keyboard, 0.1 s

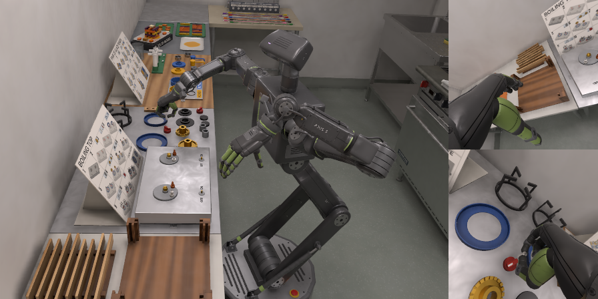R -223 977 1734, 0 100 1, -100 0 -1, 0, tips 18 35 106, 19 56 108, 6 45 63, -10 42 56, -22 42 51. L 89 706 984, 0 100 0, 96 0 29, 96, tips 15 12 123, 21 -106 124, 4 -106 125, -13 -107 122, -28 -104 102. Base. Camera 1060, 3 55 83, 100 -5 0

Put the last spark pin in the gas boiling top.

R> d4 r6 s22 q2
